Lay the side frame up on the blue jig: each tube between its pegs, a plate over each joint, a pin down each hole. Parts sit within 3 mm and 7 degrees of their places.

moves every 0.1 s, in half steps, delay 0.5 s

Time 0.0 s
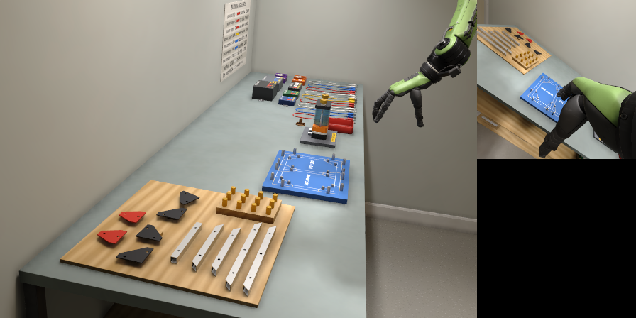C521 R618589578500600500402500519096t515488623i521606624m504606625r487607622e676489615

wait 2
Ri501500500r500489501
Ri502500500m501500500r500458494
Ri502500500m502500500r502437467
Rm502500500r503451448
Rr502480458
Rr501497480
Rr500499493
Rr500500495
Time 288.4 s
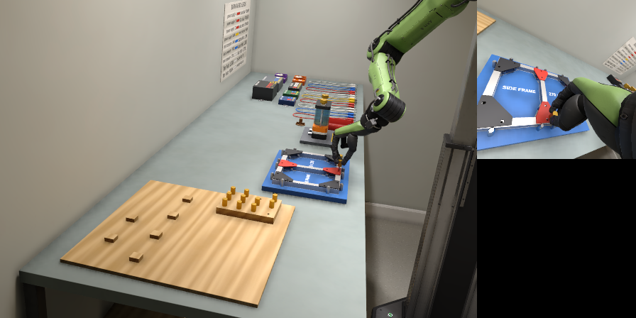C521 R587628598496600503429495571003t514537624i524555626m506554625r490543556e621553645

hold
hold
Rt501507498i499494498m500498499
Rt499500500i500499500m500499500
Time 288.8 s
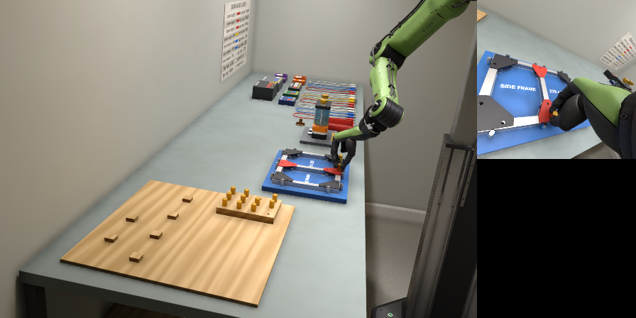C521 R587631597496600503434495575003t514537624i524555626m506554625r490543556e623555643

Rt500499500i500502500m500502500
Rt500497500i500503500m500503500
Rt500497500i500504500m500504500
Rt501496500i500506499m500506500r500499502
Rt501498500i499504499r500499505
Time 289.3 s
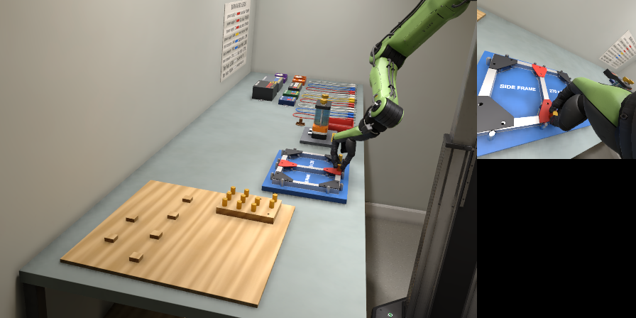C521 R587631597496600502434495575003t514537624i524555626m506554625r490543556e623555643

Rr500499506
Ri499500500r500499506
Ri500499500r500499505
R500496500500498500500
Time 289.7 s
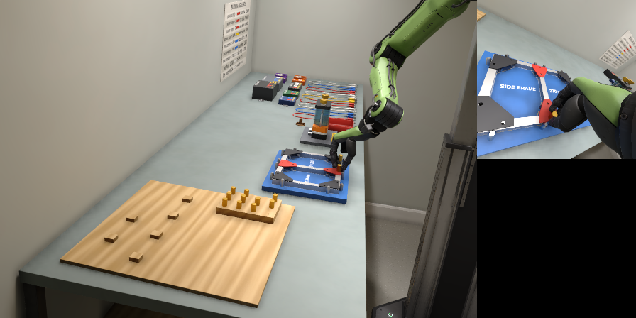C521 R587631597496600502434495575010t514533624i525559626m506557625r490543556e623555643

R500490500500494500500r500499502
R502482501500490500500
R500478500500488500500
R490476487502486501500
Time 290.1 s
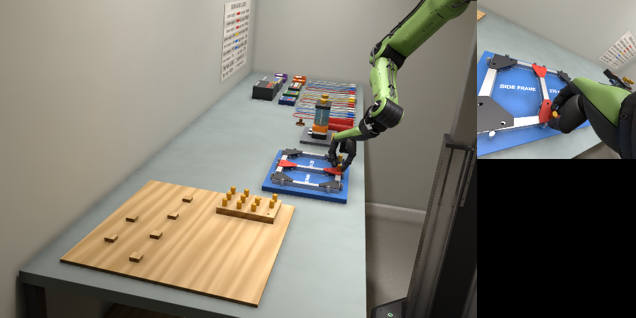C521 R587631597496600502434495575016t515531624i524563625m506562625r490541562e623555643

R474476468502484501500
R456480445501482503500
R440490432502480501500
R431498426500478500500
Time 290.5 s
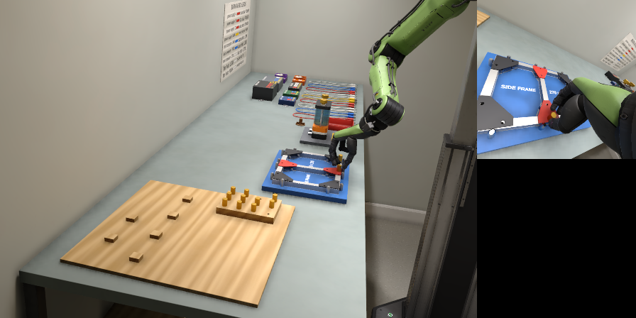C521 R587629597496600502431495572015t515531624i524562625m506562625r490540566e622554644

R428500424500478500500
R427500426501478498500
R429500427501478498500
R428498429500478500500
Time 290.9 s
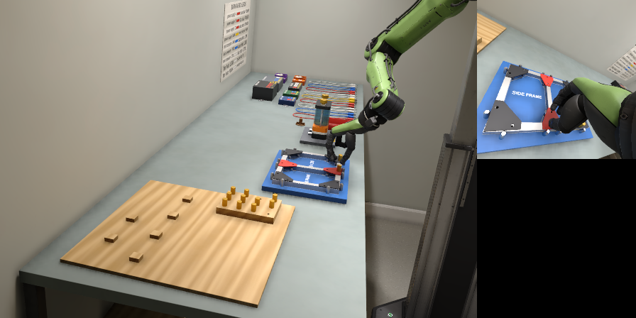C521 R582625592495600503424494564015t515531624i524562625m506562625r490540566e618553642

R428498429498478499500
R426496428498478499500
R429496427499476497500
R428496429499476497500
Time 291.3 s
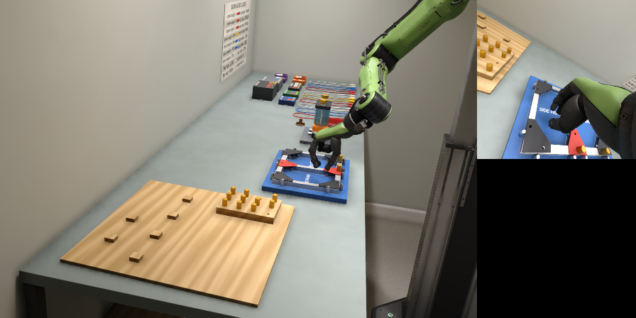C521 R567625576496600503414495552015t515531624i524562625m506562625r490540566e612556630

R428500429499476497500
R437504439498478499500
R454512455498482499500
R473516476498488499500
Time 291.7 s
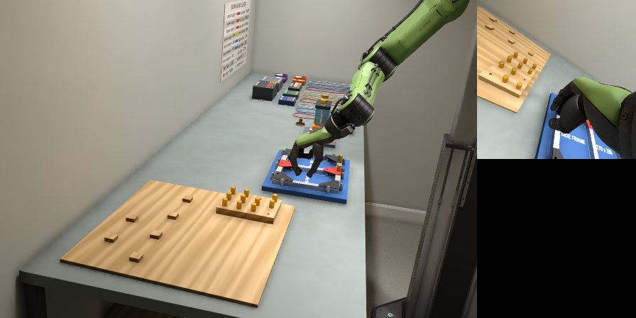C521 R552625561497600502407497537015t515531624i524562625m506562625r490540566e608558616

R488512488498494499500
R495506496
hold
hold
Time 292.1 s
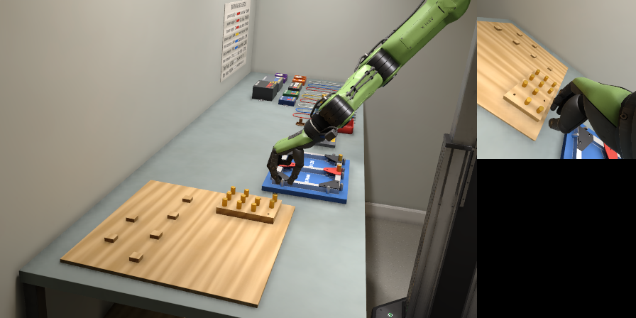C521 R538625546499600501402499521015t515531624i524562625m506562625r490540566e604558600

R500500500
hold
hold
hold
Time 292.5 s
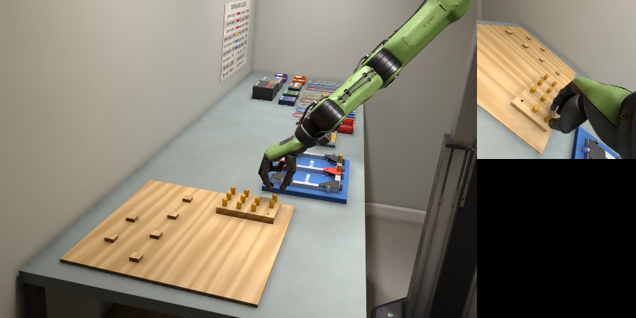C521 R534628542500600500401500515015t515531624i524562625m506562625r490540566e604557594

hold
R500510500500494500500
R500520500500488500500
R502526501500486500500
R502524501500486500500
R500518500500490500500
R501510498
R501504498500498500500
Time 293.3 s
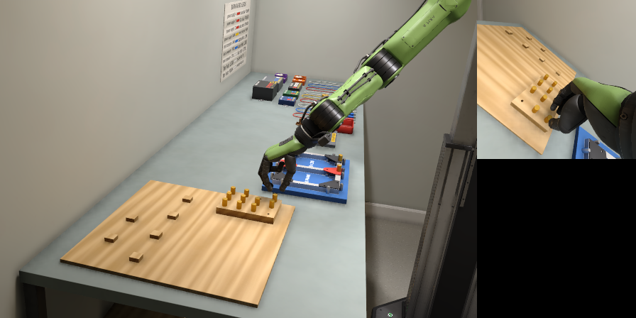C521 R534628542500600500401500514015t515531624i524562625m506562625r490540566e604557594

hold
R500498500
hold
Rt500504500i500496500m500496500
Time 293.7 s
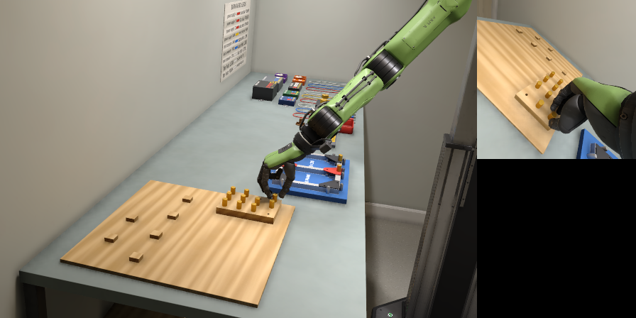C521 R534633543500600500400500505015t515531624i524562625m506562625r490540566e605558594

Rt500505500i500495500
R500500500t500505500i500495500m500496500
Rt500505500i500495500m500495500
Rt500499500i500499500
Rt500502499i499498499m501500500
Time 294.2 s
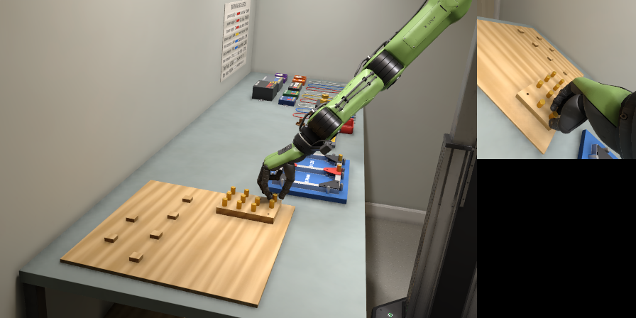C521 R534634542500600500400500504015t515531624i524562625m506562625r490540566e605558593

Rt501508497i499496498m500499498r500500499
Rt501514496i499494498m500497498r500500497
Rt502516495i499492498m499494497
Rt502514495i498492497r500500497
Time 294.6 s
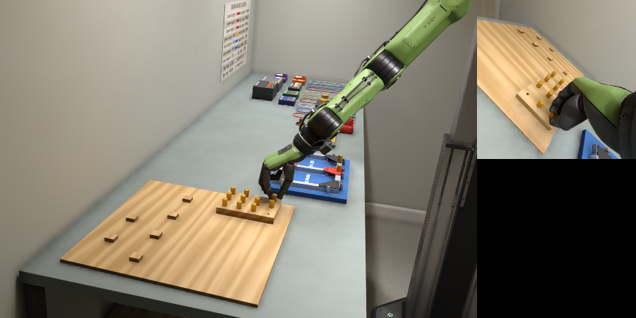C521 R534634542500600500400500504006t515535625i524557626m506557626r490540566e605558593

R500498500m499493497r500500497
R500492500500504500500
R500482500500508500500t502512496r500500497
R500474500500512500500
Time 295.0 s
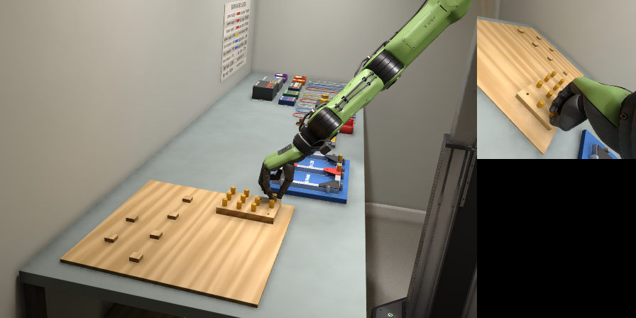C521 R534634542500600500400500504004t515537624i524556626m506557625r490540564e605558593

R502470501500514500500i498491497m501495498r500501497
R506462507501516503500
R515454517500516504500
R534452538501516507500r500501499
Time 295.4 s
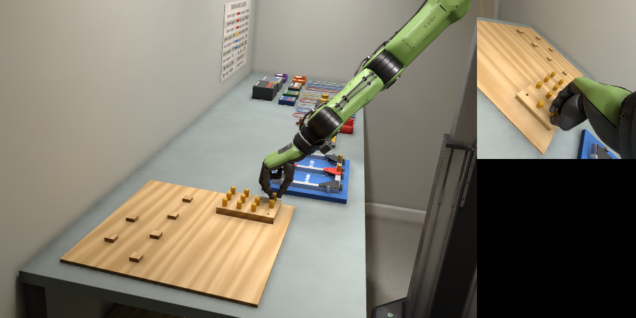C521 R534633542500600500400500506003t515538624i524556626m505555624r490540560e605558594

R552460556502514510500
R565478573503514508500
R571494579502512505500r499501499
R572502582500512504500
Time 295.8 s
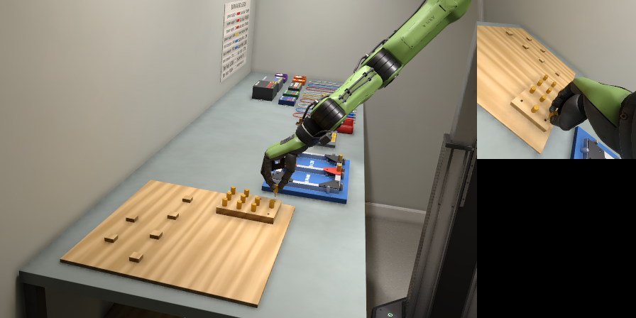C521 R534626543499600500401499516003t515538624i524556626m506556625r490541557e604557595

R571502584500512504500
R571500584501512503500
R571500584501512503500
R569500583502512501500
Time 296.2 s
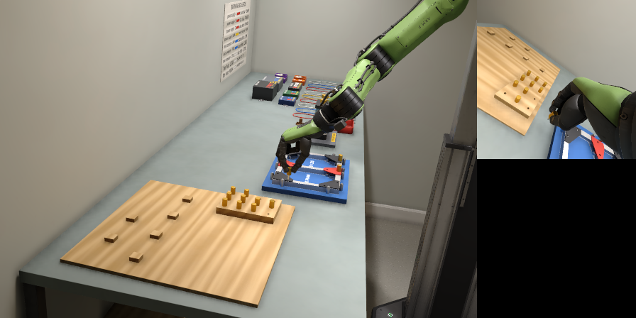C521 R545619556493600502404493526003t515538624i524556626m507556625r490542556e604556612

R569502585500512500500
R566508586501512498500
R560518584500512496500
R544528566499510493500
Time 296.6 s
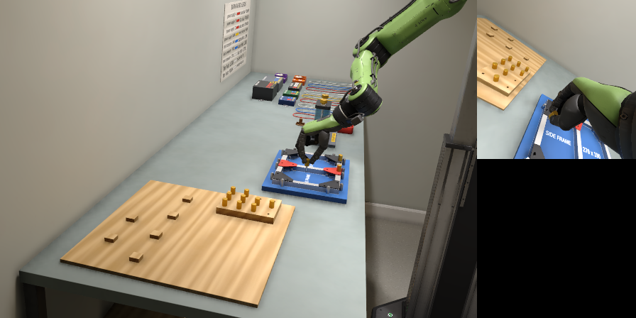C521 R560618573490599502406490534003t515538624i524556626m507556625r489543556e606551630

R527534544499508493500
R513528525
R505520513
R502510505501500498500
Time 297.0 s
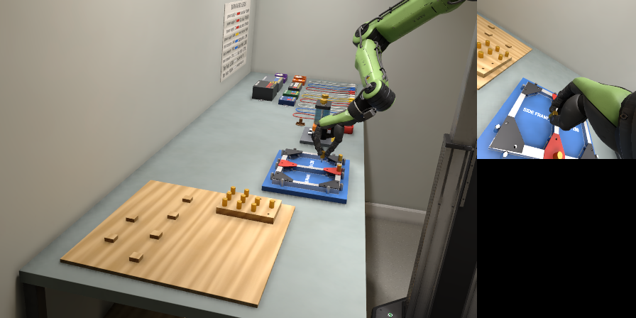C521 R573619591491600503410490542003t515538624i524556626m507556625r489543556e608543644

hold
R503500499
hold
hold
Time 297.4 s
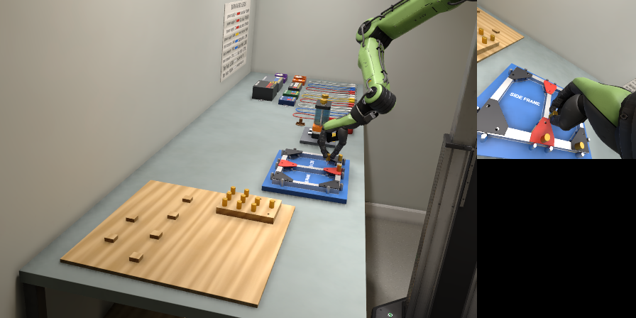C521 R578624599495600502411494546003t515538624i524556626m507556625r489543556e611541650

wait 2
R503506499497506501500
R503512497496512500500
R503514497497514501500
R501514498497514501500
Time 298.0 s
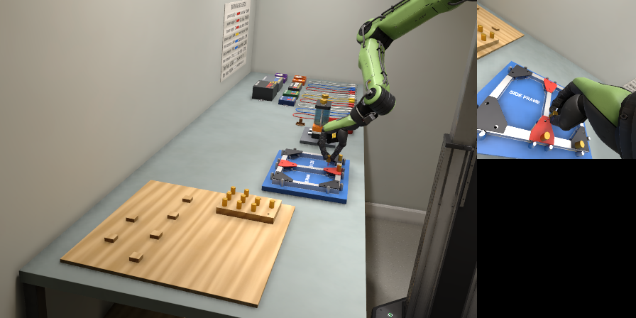C521 R579625600495600503411495546003t515538624i524556626m507556625r489543556e612541650

R500516500499514502500
R500518500500512500500
R500518500500510500500t503512496
R497516501500506500500
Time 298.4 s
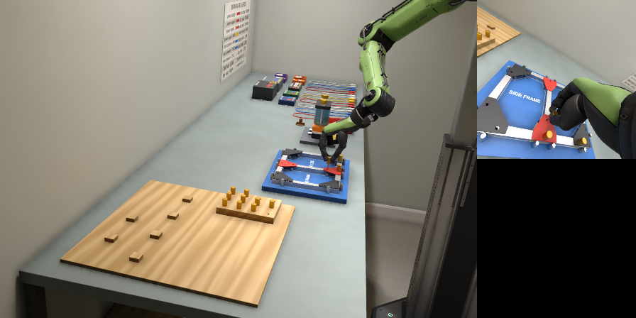C521 R579627599495600501414495551003t515538624i524556626m507556625r489543556e613543650

R497512501
hold
hold
hold
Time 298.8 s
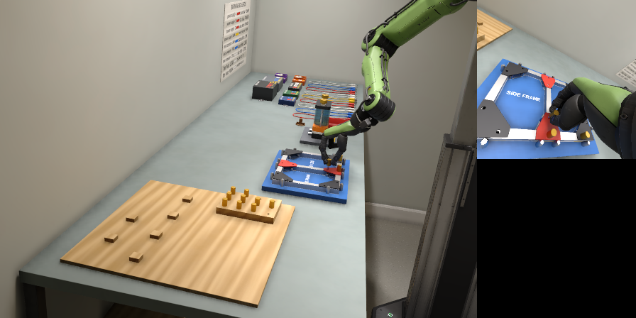C521 R580630599495600501419495559003t514538624i525556626m506555624r489543556e616547648

hold
R497502501501496498500
R497496501501492498500
R497490501500488500500
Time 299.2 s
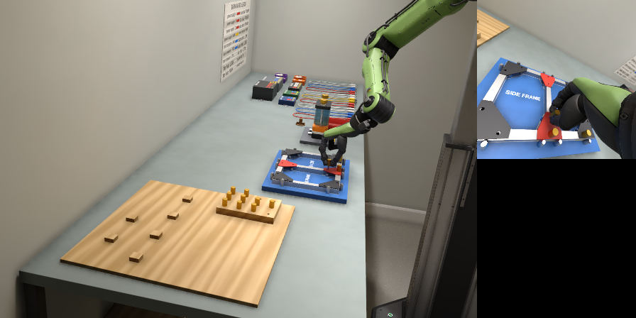C521 R579630599495600501420495560002t515538624i525556626m506555624r489543556e617548647

R497484501500486500500t503512496i497490496m499497498
R500480500500486500500
R502480501500486500500
R503488499
